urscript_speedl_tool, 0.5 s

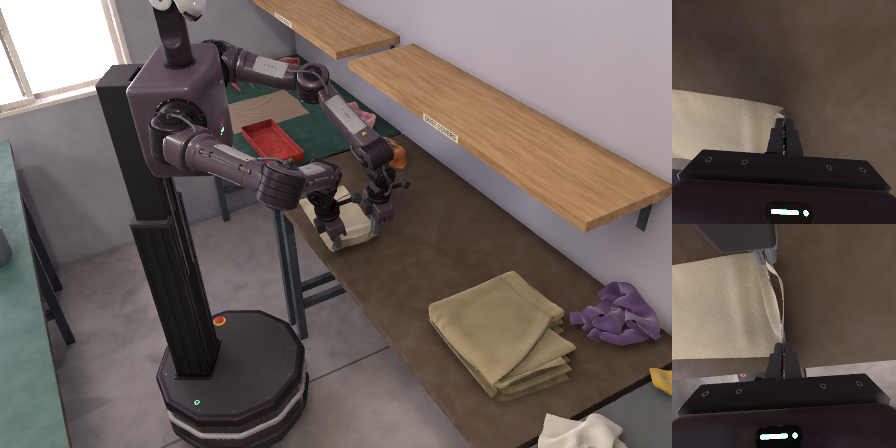R -74 1140 1453, 13 97 20, 37 14 -92, 2. L 39 1142 1511, -10 99 11, 37 14 -92, 2. Base. Camera 1176, -4 59 80, 100 7 0

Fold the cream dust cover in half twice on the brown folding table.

speedl(in_tool([0.002, -0.005, -0.002, -0.02, 0.00, 0.00]), a=5) # right
rq_move(243) # right
speedl(in_tool([0.001, -0.007, 0.001, -0.02, 0.00, 0.00]), a=5) # left
rq_move(243) # left
set_base([0.000, 0.000, 0.000])
